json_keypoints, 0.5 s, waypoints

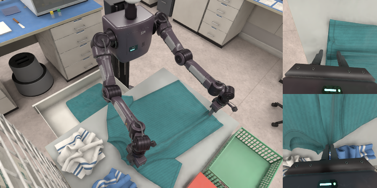R 664 -404 843, -1 -21 -98, 100 -6 0, 5. L 705 232 815, -1 -6 -100, -7 -100 6, 46. Base. Camera 886 -595 1816, -45 41 -79, 60 80 7
{"right": {"points": [665.3, -378.7, 959.9, 651.5, -403.0, 842.5, 676.2, -404.6, 842.6]}, "left": {"points": [705.8, 239.5, 934.3, 702.6, 199.3, 816.6, 707.0, 264.8, 812.5]}, "base": [0.0, 0.0, 0.000]}

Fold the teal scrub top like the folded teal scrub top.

{"right": {"points": [665.3, -378.7, 959.9, 650.6, -403.1, 842.6, 677.1, -404.8, 842.7]}, "left": {"points": [706.1, 235.1, 913.2, 702.9, 194.9, 795.4, 707.3, 260.3, 791.3]}, "base": [-0.2, 0.2, 0.000]}
